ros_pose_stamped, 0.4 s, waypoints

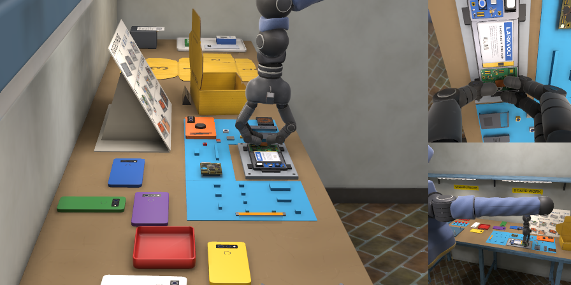R 756 -469 27, 3 -2 -100, 99 15 3, 9, tips 0 -17 159, 15 16 161, -15 13 159. Base. Camera 514 1229 622, 20 -92 -33, -97 -22 3
pose: {position: {x: 0.7564, y: -0.4694, z: 0.0268}, orientation: {x: 0.653, y: 0.757, z: 0.004, w: 0.020}}
gripper: {position: 0.0087}
thumb: {thumb_x: 0.0000, thumb_y: -0.0166, thumb_z: 0.1586}
index: {index_x: 0.0152, index_y: 0.0164, index_z: 0.1606}
middle: {middle_x: -0.0152, middle_y: 0.0128, middle_z: 0.1590}
base: {forward: 0.0000, left: 0.0000, turn_left: 0.000}

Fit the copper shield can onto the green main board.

pose: {position: {x: 0.7561, y: -0.4693, z: 0.0229}, orientation: {x: 0.648, y: 0.758, z: 0.008, w: 0.082}}
gripper: {position: 0.0000}
thumb: {thumb_x: 0.0000, thumb_y: -0.0146, thumb_z: 0.1572}
index: {index_x: 0.0152, index_y: 0.0129, index_z: 0.1594}
middle: {middle_x: -0.0152, middle_y: 0.0143, middle_z: 0.1589}
base: {forward: 0.0001, left: -0.0004, turn_left: 0.001}
